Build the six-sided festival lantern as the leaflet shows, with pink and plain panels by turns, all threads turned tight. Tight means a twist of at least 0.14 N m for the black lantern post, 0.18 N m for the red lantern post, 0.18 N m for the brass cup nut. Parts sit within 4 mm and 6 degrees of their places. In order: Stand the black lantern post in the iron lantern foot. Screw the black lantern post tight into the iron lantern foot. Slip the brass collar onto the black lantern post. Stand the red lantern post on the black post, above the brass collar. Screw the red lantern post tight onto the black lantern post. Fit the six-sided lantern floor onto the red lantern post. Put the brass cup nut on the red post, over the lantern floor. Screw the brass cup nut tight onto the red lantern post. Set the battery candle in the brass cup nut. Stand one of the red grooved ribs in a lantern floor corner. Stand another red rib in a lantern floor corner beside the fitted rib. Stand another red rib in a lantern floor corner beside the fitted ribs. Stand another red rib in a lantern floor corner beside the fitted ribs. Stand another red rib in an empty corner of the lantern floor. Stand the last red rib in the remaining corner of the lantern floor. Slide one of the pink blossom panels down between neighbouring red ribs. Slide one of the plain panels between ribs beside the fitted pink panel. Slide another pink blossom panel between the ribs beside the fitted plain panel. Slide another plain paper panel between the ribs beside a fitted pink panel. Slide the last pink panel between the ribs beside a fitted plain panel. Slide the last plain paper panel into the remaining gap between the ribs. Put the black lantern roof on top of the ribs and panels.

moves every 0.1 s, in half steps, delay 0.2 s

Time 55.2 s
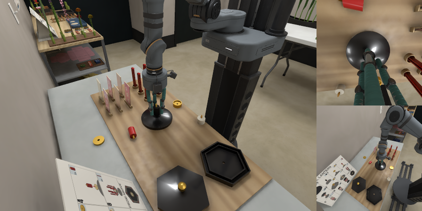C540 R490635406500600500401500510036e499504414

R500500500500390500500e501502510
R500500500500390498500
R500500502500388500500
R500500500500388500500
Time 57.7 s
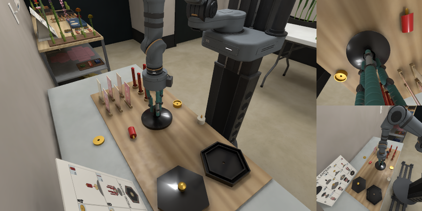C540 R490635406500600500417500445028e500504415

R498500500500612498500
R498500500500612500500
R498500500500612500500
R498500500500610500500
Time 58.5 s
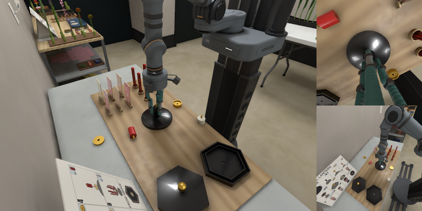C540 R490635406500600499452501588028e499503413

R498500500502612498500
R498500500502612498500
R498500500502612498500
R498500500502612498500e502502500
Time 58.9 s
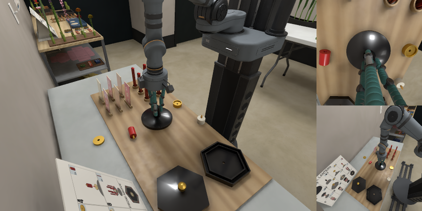C540 R490635406499600499532501595028e499503413

R498500500501612496500
R498500500501626496500e510502501
R498500500502628498500
R498500500500618502500
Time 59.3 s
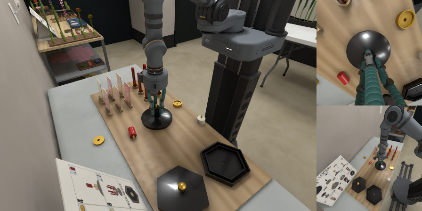C540 R490635406500600499589500545029e500504412

R498500502500614502500
R498500500500614500500
R498500500500608500500
R498500500500570500500
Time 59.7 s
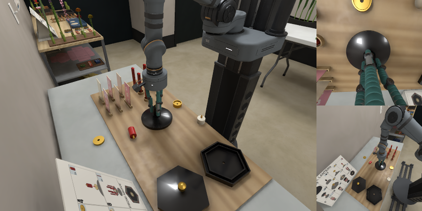C540 R490635406500600500596500471029e502504412

hold
hold
R498500500500504500510
R498500500500504500509
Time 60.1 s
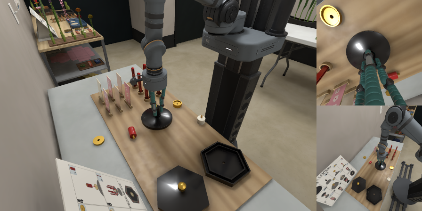C540 R490635406500600500570500429028e502504412

hold
hold
hold
hold
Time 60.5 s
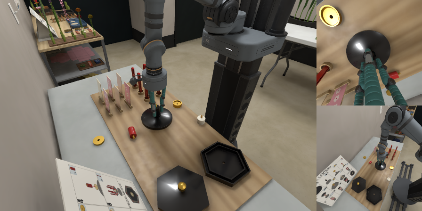C540 R490635406500600500569500428038e502504413

hold
hold
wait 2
Re510502502
hold
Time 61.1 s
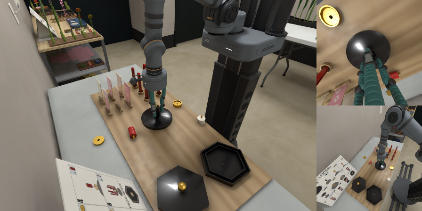C540 R490635406500600500569500428037e502504413

R502498500e513502504
Re515502508
Re518504510
Re518506510
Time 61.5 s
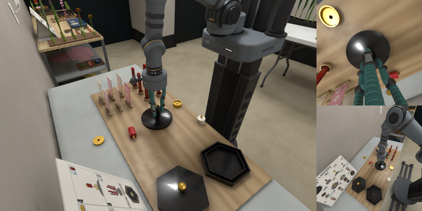C540 R490635406500600500569500428037e505505414

R500498500e518506510
Re518508511
Re522510513
Re524512513
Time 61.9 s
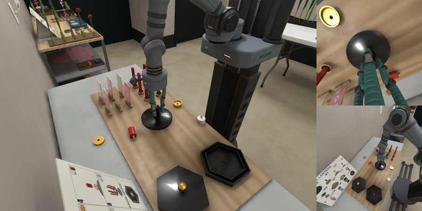C540 R490635406500600500569500428037e509506416

Re522512513
Re520514513
Re522516513
Re522516513
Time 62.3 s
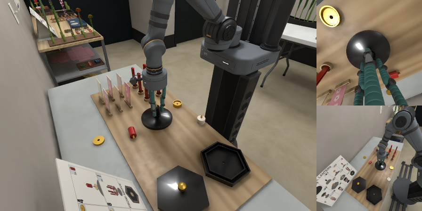C540 R490635406500600500569500428037e513508418

R500502498e520518513
Re520518513
Re518516510
Re511510506
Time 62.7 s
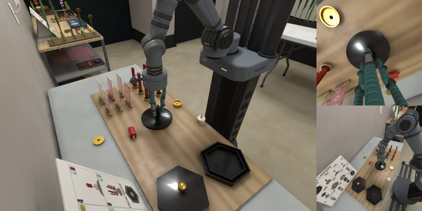C540 R490635406500600500569500428037e519512422

R500502500
hold
hold
hold
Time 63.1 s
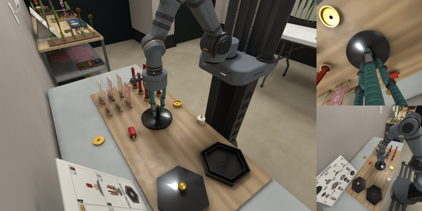C540 R490635406500600500569500428037e520513422

R500498500500500500533
R500488500
R500474500
R498450498500496500500
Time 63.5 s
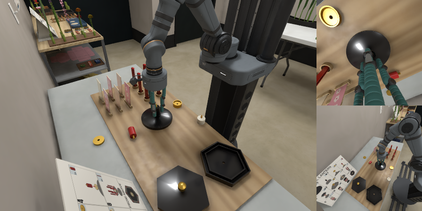C540 R490635406500600500569500428041e521513423

R493432495500486500500
R480436489502462498500
R465452483503440495500
R454472477503426493500
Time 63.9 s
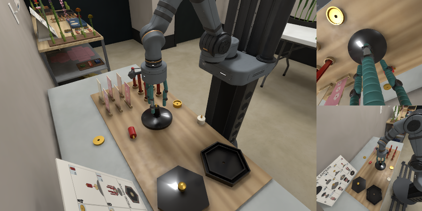C540 R489623406500600500575500433070e526508427

R449486473503420493500
R449494473503420495500
R448498473504422497500
R445500472504422497500
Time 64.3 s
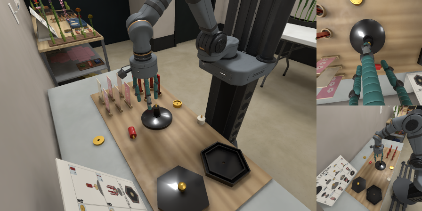C540 R479617401503600504598498482070e518512424

R445500472504420499500
R445502472504420501500
R446502474504422501500
R446504474504422501500
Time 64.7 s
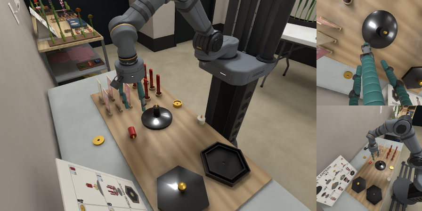C540 R468617395501600509592495540070e509520419

R445508472505420503500
R447514471505420503500
R449518473503422504500
R450524475503422506500
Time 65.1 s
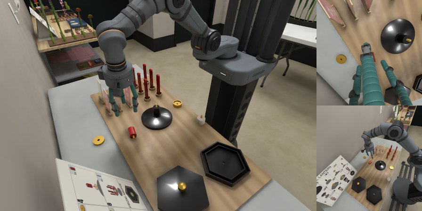C540 R456618389494599512554493584070e503528415

R450528475501420506500
R451530473501420506500
R451530473501422506500
R451530473499422506500
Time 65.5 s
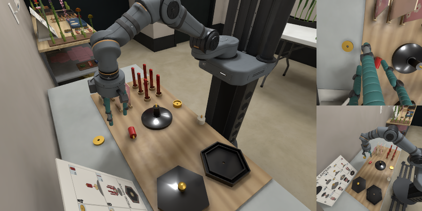C540 R445624384486599509498491600070e499534413

R451530473499422506500
R452528475497422507500
R455528472497424507500
R458526478497432507500
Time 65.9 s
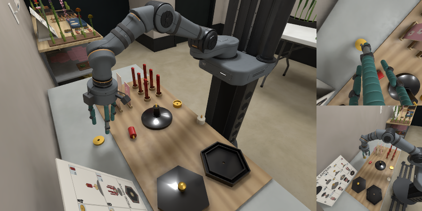C540 R436629379480598501450489586070e495539414

R467524481497444505500
R478520487496464503500
R489518494496482503500
R495512497
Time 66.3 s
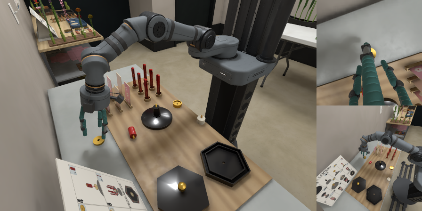C540 R428636374480597488413488548070e488549416

hold
R500500498500500500500
R500500500
hold
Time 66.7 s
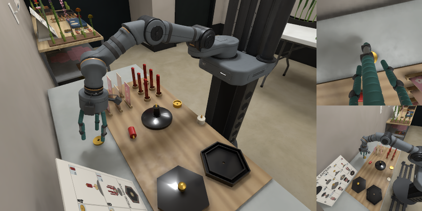C540 R427638373480597486411488544070e488550416

hold
R498508500
R494516499
R492530499500502500500
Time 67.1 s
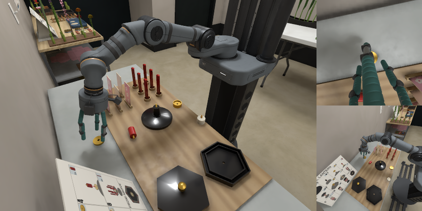C540 R427638373480597486411488544070e487551416

R490538498
R491534497
R493522497500500500500
hold
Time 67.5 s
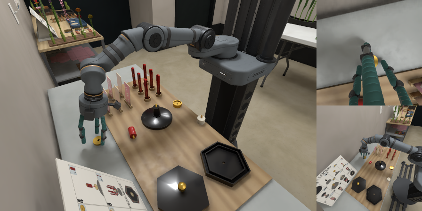C540 R425645373480597487411488545070e486557415

R498502500
hold
hold
R500500500500500500484
hold
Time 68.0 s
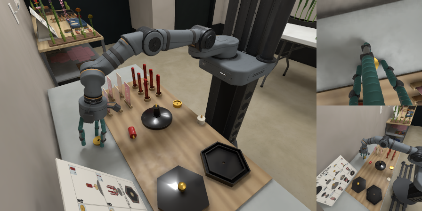C540 R424646373480597487412488545070e485559415

hold
hold
hold
hold
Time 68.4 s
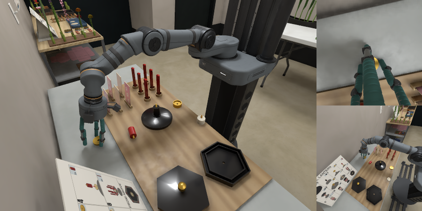C540 R424646373480597487412488545057e485559415

hold
R500500500500500500495
hold
hold
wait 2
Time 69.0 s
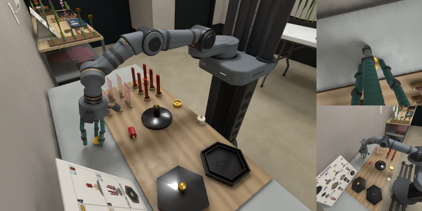C540 R424646373480597487412488545057e486559415

R500490500
R504476501500498500500
R517458508500488500500
R535446517500478500500
R554440526500466498500
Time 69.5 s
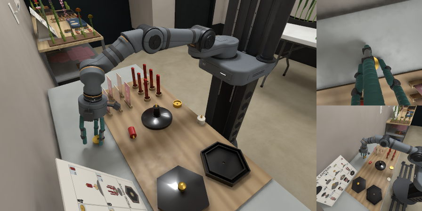C540 R426642373480597486410488542057e486553416

R569438532500458498500
R578436533500454498500
R580436535502452498500
R580438537501452496500
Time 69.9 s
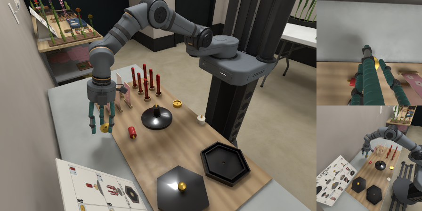C540 R439629379484597480402487515057e493532426

R580444537501452496500
R585456538502450498500
R591470539502450498500
R595486540502450498500
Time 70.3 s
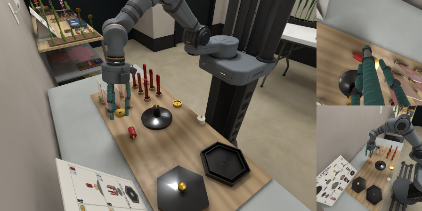C540 R456617387492597476403487479057e503518437

R595498542502450498500e535478547
R596508544501452496500e533482544
R593512543501454496500
R580512537502458498500
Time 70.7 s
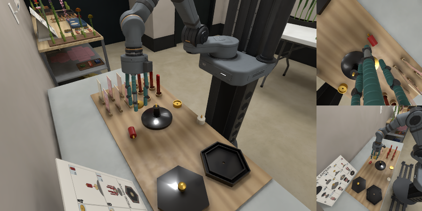C540 R477616396501597475417487446057e511512448

R567512528502466498500
R543514520502478498500
R522516511500488498500
R509510503
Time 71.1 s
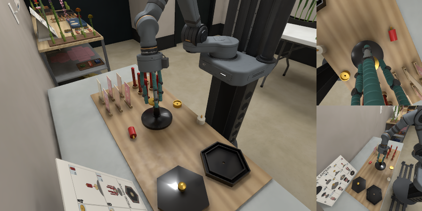C540 R491619402507597477432487428057e516509452

R502504500
hold
hold
hold
hold
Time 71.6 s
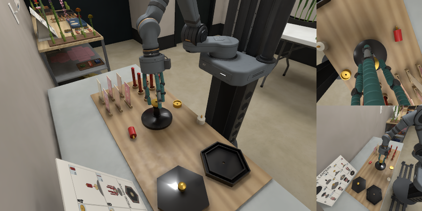C540 R492620403508597477433488426057e516509452

R498504500
R498510500
R498516500502500500500
R500518500
R500518500
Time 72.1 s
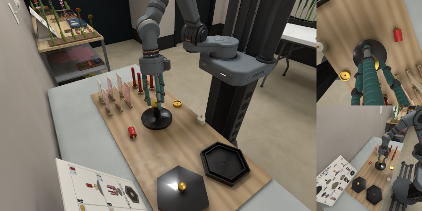C540 R491622403508597477433488426057e514510451

R500516500
hold
hold
hold
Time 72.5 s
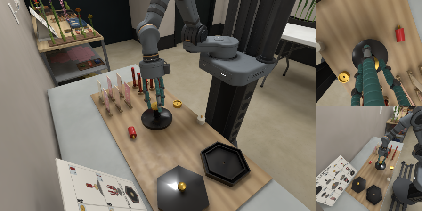C540 R491625403508597477433488426057e513512449

R500502500500500500513
hold
hold
hold
hold
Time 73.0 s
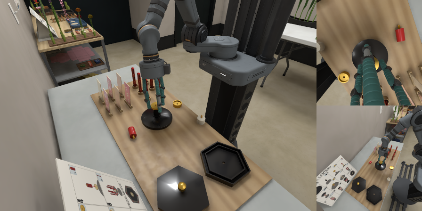C540 R491626402508597477433488426064e513512449

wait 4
R500502500
Re493494497
Re491488491
Re488484490
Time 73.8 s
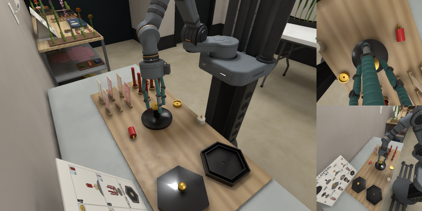C540 R491626403508597478434489426070e513511449

R500502500e488486488
Re486484486
Re484482486
Re483482484
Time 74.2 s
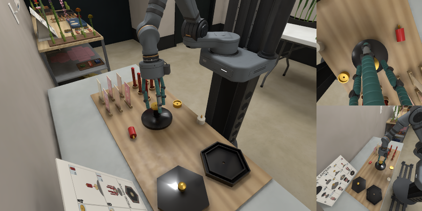C540 R491626402508597477433489426070e510508446

Re484484486
Re484484486
Re486484488
Re486488490
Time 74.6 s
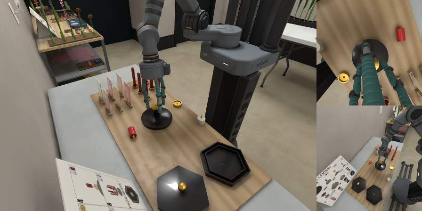C540 R491626402508597478433489426070e507505444

Re489490492
Re491490493
Re491492495
R500498500e493492495
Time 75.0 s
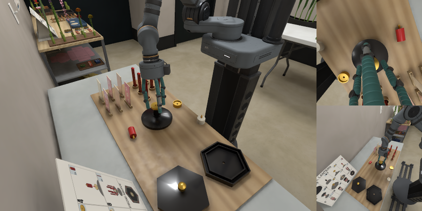C540 R491626403508597478433489426070e503503440

Re495494497
Re498496500
hold
R500498500
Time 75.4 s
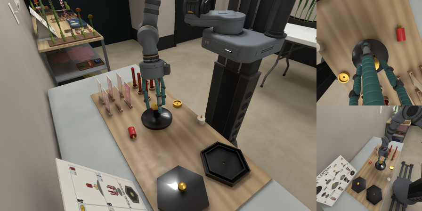C540 R491626403508597478433489426070e502502439

hold
hold
R500498500500500500496
R500488500
R497476496
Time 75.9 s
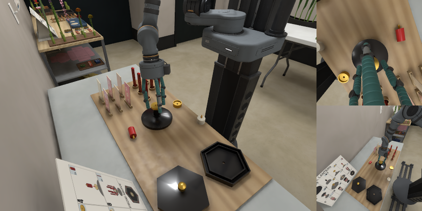C540 R491626403508597477434488426070e502501439

R483464478504500501500
R463460457509498503500
R445476431513498506500
R431496417517498508500
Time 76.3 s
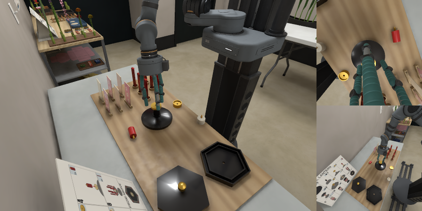C540 R487619398508598480434489426066e502496436

R427526416522498509500
R430552424520500509500
R442564434516500510500
R454558450513500508500
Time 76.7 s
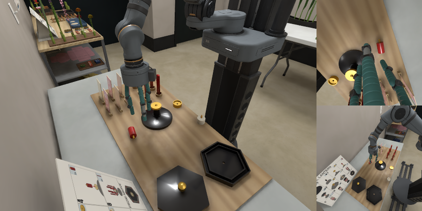C540 R473623381504600493435497424066e498507417

R471544470
R485530484503500506500
R493516495
hold
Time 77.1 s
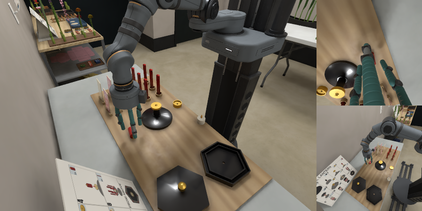C540 R466633374501600500435500424066e496521407

hold
R500500498
R500502498500500500482
R502510500
